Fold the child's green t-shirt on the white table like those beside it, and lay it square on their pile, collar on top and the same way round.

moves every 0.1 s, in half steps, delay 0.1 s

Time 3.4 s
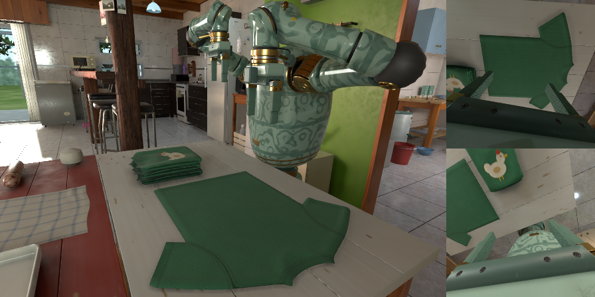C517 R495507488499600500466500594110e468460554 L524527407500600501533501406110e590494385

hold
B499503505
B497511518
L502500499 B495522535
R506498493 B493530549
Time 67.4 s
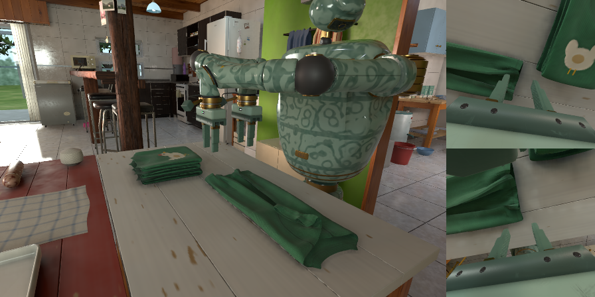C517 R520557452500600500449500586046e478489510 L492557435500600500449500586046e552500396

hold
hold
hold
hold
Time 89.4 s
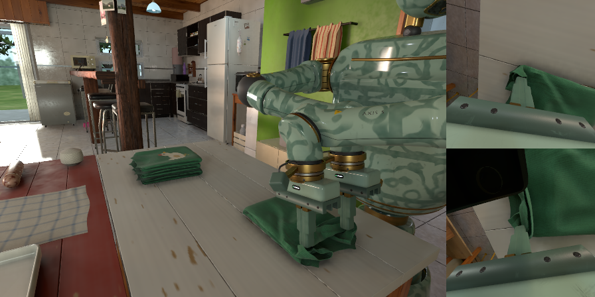C517 R567577365509598485450517585000e521511431 L542577350508598484450518585000e598508322

R512498481505500504500 L512498481505500504500
R514500481505500504500 L512498481505500504500
R512500483505500504500 L512500481505498504500
R511498485 L512500483
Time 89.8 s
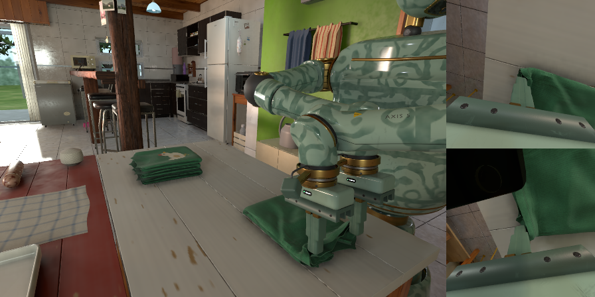C517 R570577360507599489449513585000e525510425 L545577345506599489450512585000e602509317

R508498486503500503500 L508500486504500501500
R508498488505500504500 L506498487506500502500
R507492492 L507490492
R504482493 L506482493
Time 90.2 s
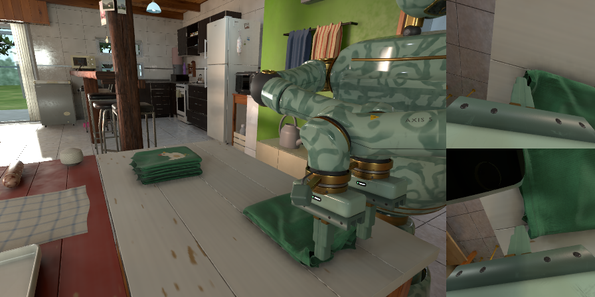C517 R572577357504600493449509586000e529509420 L546577341504600493449509586000e607510313

R504474495 L503474497
R504470495 L503470497
R503472497 L504472495
R502478499 L503478497
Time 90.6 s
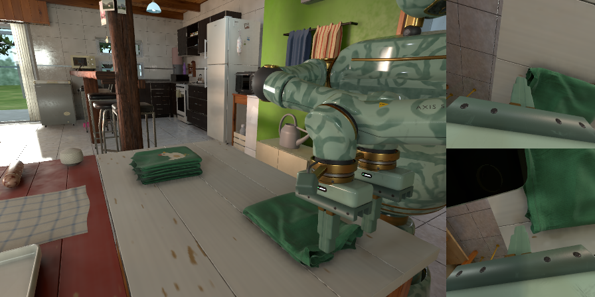C517 R572572355504600493449509586000e530505418 L547572341504600492449509586000e608507312

R502488501 L500488500
hold
hold
hold
R499494502497500497510 L501492502496502499510
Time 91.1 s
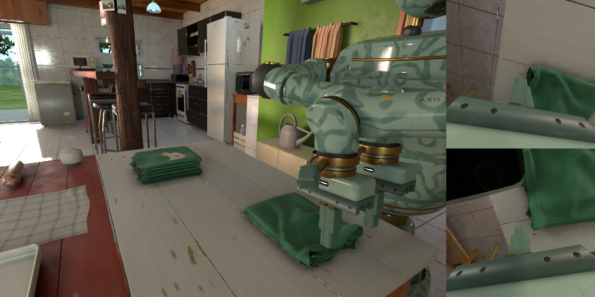C517 R572569355504600493449509586000e530503418 L547570340504600493449509585000e608505312

R499488502493500496520 L501486502493502496520
R499480504489500495500 L499480504491500495500
R498476506489498495510 L498476506489500495510
R500478508491498495500 L498476508489500495500
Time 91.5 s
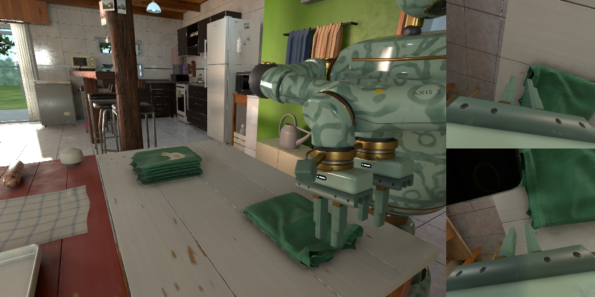C517 R572568355507599489449513585020e528503421 L547568340506599489450513586020e606502313

R500482508491500495509 L498480508491500495509
R497488510490500493500 L497486511490500493500
R496492513488500492510 L494490513488500492510
R494494519488500492500 L493494517485500493500
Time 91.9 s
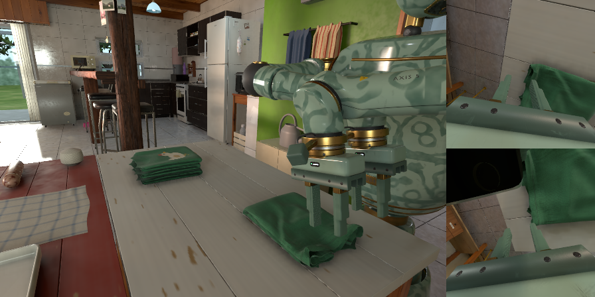C517 R572563357511598481449521584039e523503426 L547563342510598482450521584039e601497317

R496496520488500492509 L492496519485500493509
R497496516488500492500 L493496515488500492500
R497496511487500494500 L497498511490500493500
R498498506493500496500 L498498506493500496500
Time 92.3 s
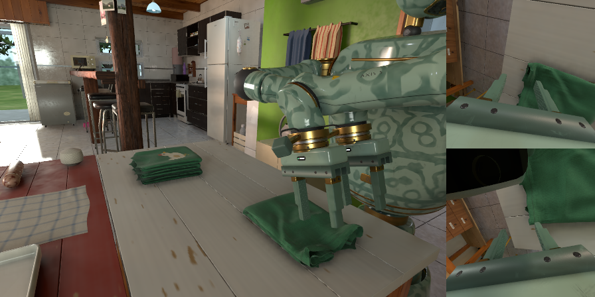C517 R571562361518594471451534581058e518507435 L545562345517594471452534581058e595495324

hold
hold
L502500501
B500499500
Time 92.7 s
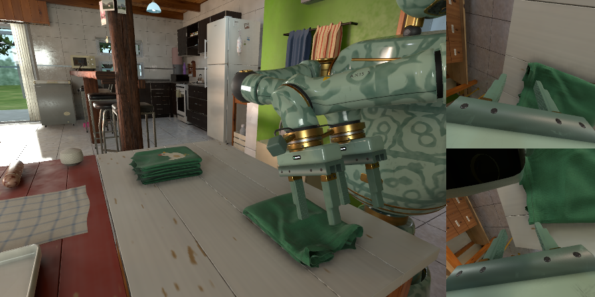C517 R570562362520593468452537579058e517508437 L544562346519593468453537580058e593494327

B500493500
B499483500
B498471500
B497460500
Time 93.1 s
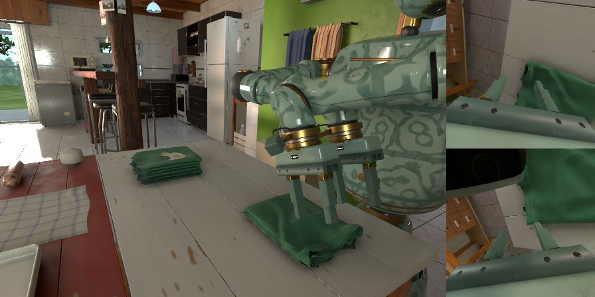C517 R569562364519593469452537580058e515508440 L543562348519593468453537580058e591494329

B496452500
B496448501
B496447501
B496449500
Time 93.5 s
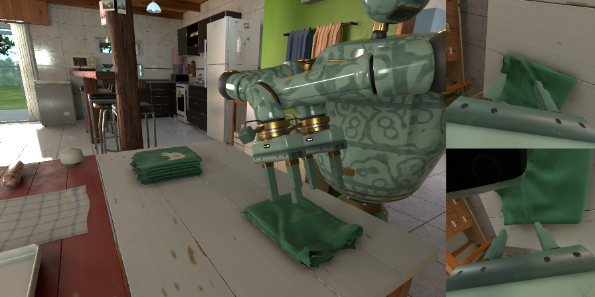C517 R558562382519593468452537579058e505508457 L532562366519593468453537580058e581494347

B497454500
B497462500
B498471500
B499483500
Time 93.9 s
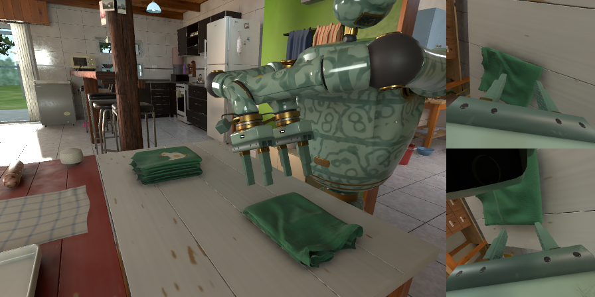C517 R548562400520593468452537579058e495508475 L522562384519593468453538580058e571494364

hold
hold
hold
hold
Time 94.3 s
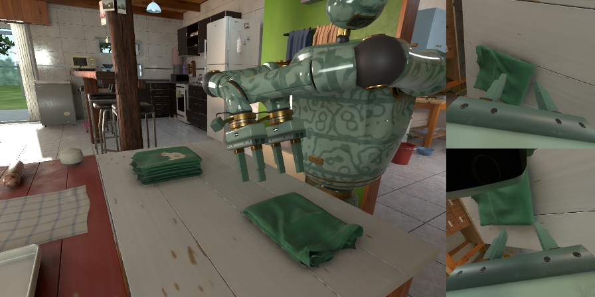C517 R546562403520593468452537579058e492508478 L520562387519593468453537580058e569494368

hold
hold
hold
R500504500496500499500 L502502501496500499500
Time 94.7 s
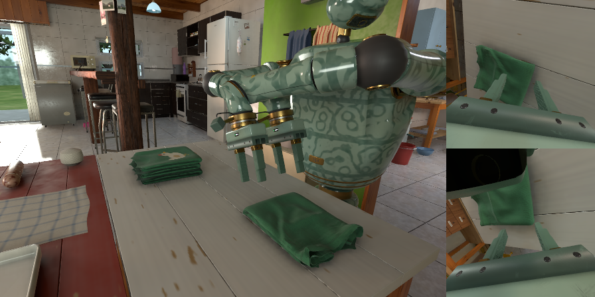C517 R546562403520593468452537579058e492508478 L520562387519593468453537580058e569494368

R499508502493500496500 L499508502493500496500
R499514504491500495500 L499514502491500495500
R497520503491502495497 L501520502493500496497
R497526503493502496500 L502524501493500496500
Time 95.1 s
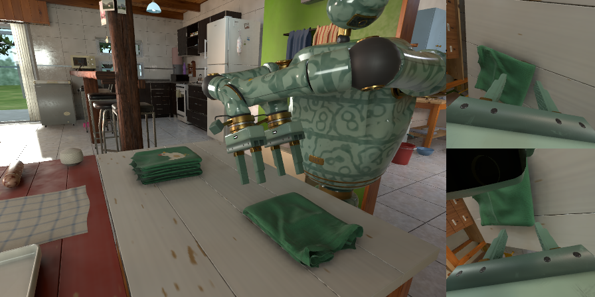C517 R545564403522591464453542578058e492512481 L520564387521591464454542578058e567495370

R497528503493500496500 L502528501491500495500
R497528503491500495500 L499530502491500495500
R497528503491500495500 L499528502493500496500
R499526502493500496500 L501524502493500496500
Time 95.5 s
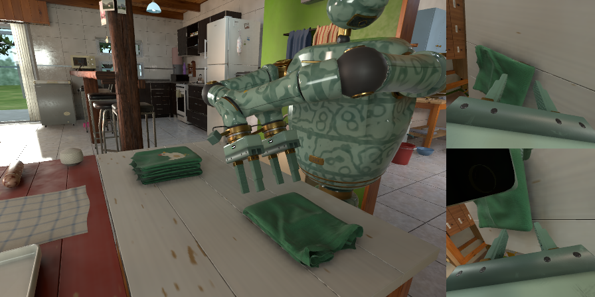C517 R545570404525588459455548575055e491519486 L520570387525588458455548575055e564499374

R499522502492500498500 L502522501493500496500
R500518500494500498500 L502520501495500496500
R500516500496500499497 L502516501496500499497
R501516498 L502514499
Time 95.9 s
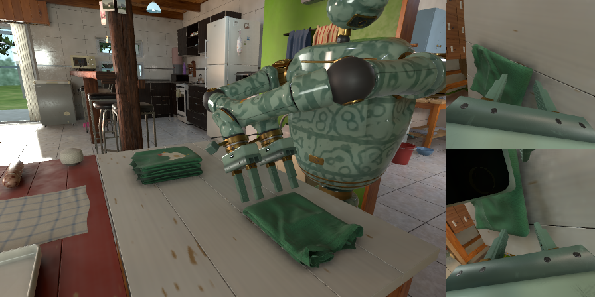C517 R544575404527585455456553573055e492525490 L520575387528585454457553573055e562503378

R502514499 L502512499
R502510499 L502510499
R502506499499502498500 L503508497498500499500
R504504495 L504504495
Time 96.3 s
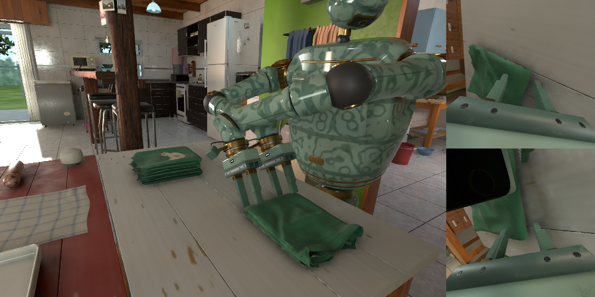C517 R544578403527584454456554572052e492527490 L520578387528584454457554572052e562505378

R505502491500500500500 L504500493
R507500492 L505500491
R507498492 L505500491
hold
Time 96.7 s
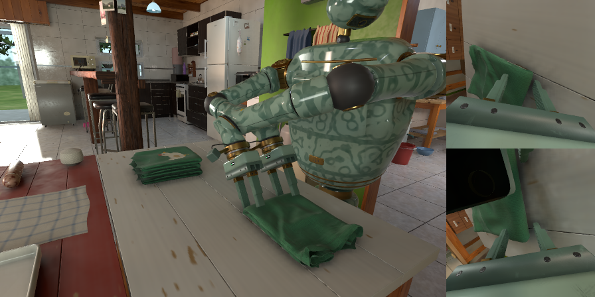C517 R545579402528584453457554572052e493528489 L521579386528584453457555572052e562505377

hold
L502498501
R502500501
R502500501500500500496 L502498501500500500496
R502502499501500502500 L502500501504500501500
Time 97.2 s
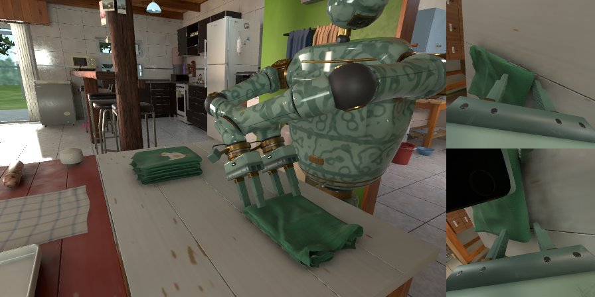C517 R546579401528584453457554572052e493528488 L521579385528584453457555572052e563505377

R503502497503500503496 L500502500506500502492
R506502495505500504500 L502502499505498504500
R506504495505500504495 L502502499505498504494
R503504497503500503500 L500504500505500504500
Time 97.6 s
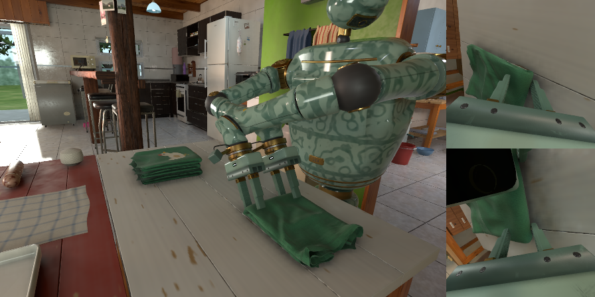C517 R546580400526586455456552573044e494528486 L521580385527586456456552573044e564505375

R502504499504500501493 L502504501504500501495
L502502501502500501500
R501502498502500501496 L502502501502500501495
R501502498498500499500 L502502499498500499500
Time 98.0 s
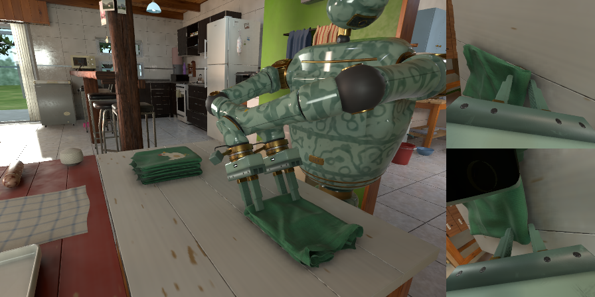C517 R547581400525587458455549575028e495527484 L521580385525587458455549575028e565506373

R502500499492500498495 L502502499493500496495
R502500501491500495500 L501500498491500495500
R502500499491500495495 L502500501493500496495
R502500499491500495500 L502500499491500495500
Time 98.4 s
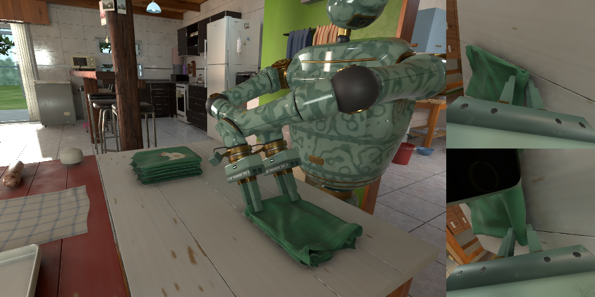C517 R547581400527584454457554572019e495529486 L522581384528585455456553573018e564506375

R502500499491500495495 L502500499489502495495
R500500500491500495500 L500500500491500495500
R500500500491500495500 L500500500491500495500
R500500500493500496500
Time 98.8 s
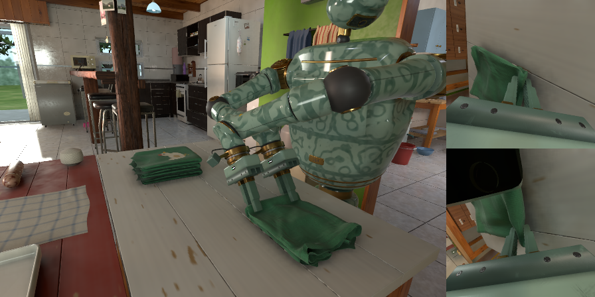C517 R547581399530581449458559569014e495532489 L522581384531581449458559569014e562507379

hold
hold
R502500501502500501493 L502498501500500500493
R502500501502500501493 L502498501500500500493
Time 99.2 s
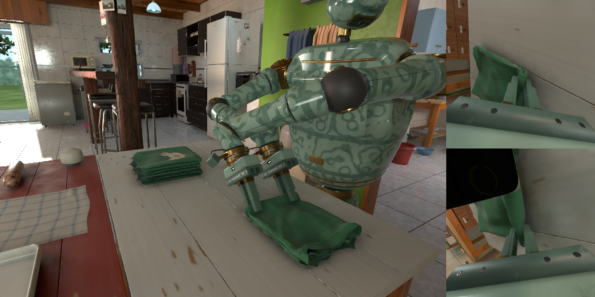C517 R547581399531578447460562567014e495534491 L522581384532579448459561568012e561507380

R502500501500500500495 L500500500500500500495
R502500501500500500495 L500500500500500500495
hold
hold
hold
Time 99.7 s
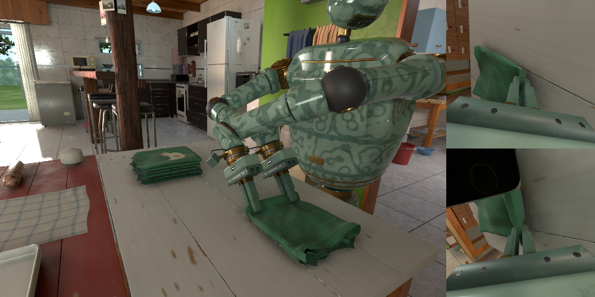C517 R547581399531579447460562567008e495533491 L522581384532579447459562568008e561507380

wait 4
R500496500502500501500 L500496500502500501500
R502490501506500502500 L500490500505500504500
R502482499505498504500 L501480498505500504500
R502472499505498504500 L501472498505500504500
R502466499506500502500 L501468498505500504500
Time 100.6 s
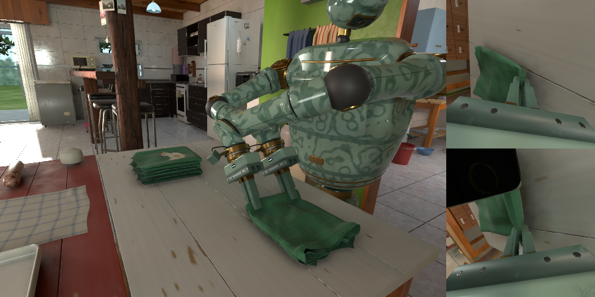C517 R547579399531580449458560569008e494531489 L522579384530581449458559569008e562505378

R503462497506500502500 L501464498504500501500
R503462497505500504500 L501462496504500501500
R503462497505500504500 L503462497505500504500
R503460497507500504500 L503462497507500504500
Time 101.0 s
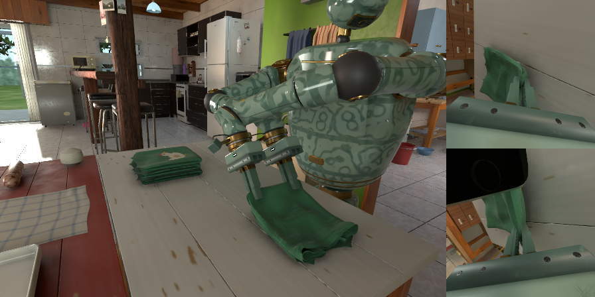C517 R548572398529583452458556571008e493524485 L522572383529583452458556571007e564499375

R504458495509498505500 L504460495507500504500
R506456493509498505500 L504456493507500504500
R507454492509500505500 L505452491509500505500
R507450492509500505500 L505450489509500505500
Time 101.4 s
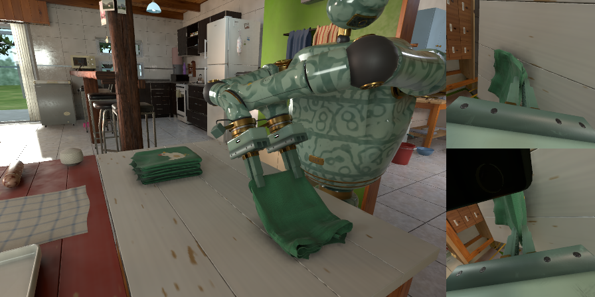C517 R548562397526587457455550574008e493515480 L523562382526586457456550574007e567493370

R507448490509500505500 L507450490509500505500
R507452490509500505500 L507452492509500505500
R507456492509500505500 L505454489507500504500
R506460493509500505500 L505460491507500504500
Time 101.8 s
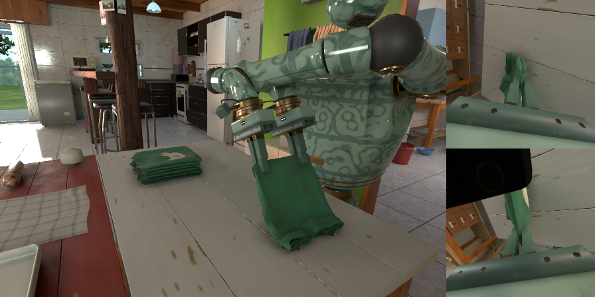C517 R549553395523590462454544577008e495504473 L524553380522590462454544577007e572486365

R506466493509500505500 L504466493509500505500
R506476495509500505500 L504476495509500505500
R503484497507500504500 L504484495509500505500
R502492499 L501492498
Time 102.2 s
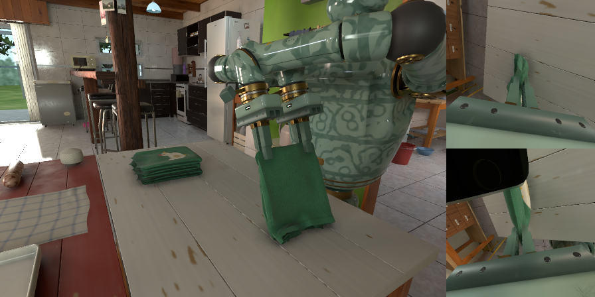C517 R550544393519593469452536580008e498496469 L525544378519593469452536580007e577482361

R502496501501498502500 L500496500
hold
hold
hold
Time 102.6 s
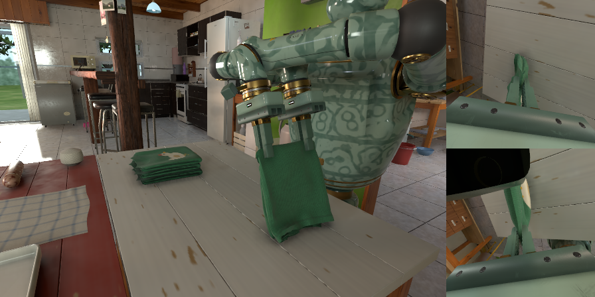C517 R551543393518594471451534580008e499494467 L525543378518594471452534581007e578482360

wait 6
R499494502502502501500 L499494502501498502500
R499490504 L499488502
R499482504504500501500 L499480502503498503500
R496472505508498502500 L497472503505498504500
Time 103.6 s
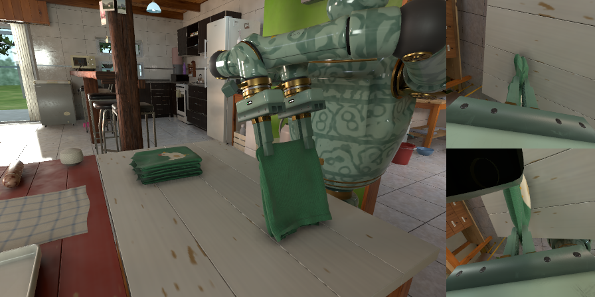C517 R550542394517594472452533581008e499493467 L525542378517594472451533581007e578482360

R494466507507498504500 L495466503507498504500
R494464507507496504500 L495464503507498504500
R493464508509496505500 L494464505509498505500
R493464508508496507500 L494464505509496505500
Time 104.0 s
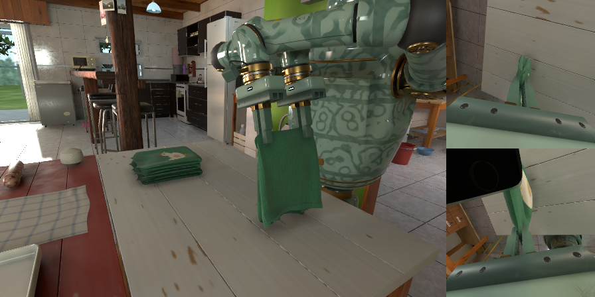C517 R549536394515596476450528582008e500487467 L524536379515596476449528581007e580478359

R491468508508496507500 L494468505507496506500
R491472510509496505500 L494472505507496506500
R488478511507494504500 L493476504507492504500
R488480511505490504500 L491480503507490504500
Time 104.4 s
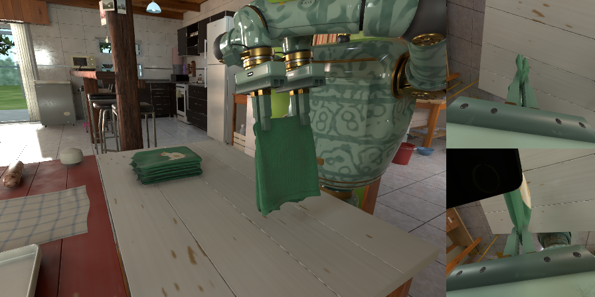C517 R547528396512598483446520581008e502480467 L522528380511598483445520581007e582475359

R484482512505486504500 L491482503505488504500
R481482515507482504500 L494482500505482506500
R478482518507478504500 L494482500507478506500
R476484518505476506500 L492484500507476506500
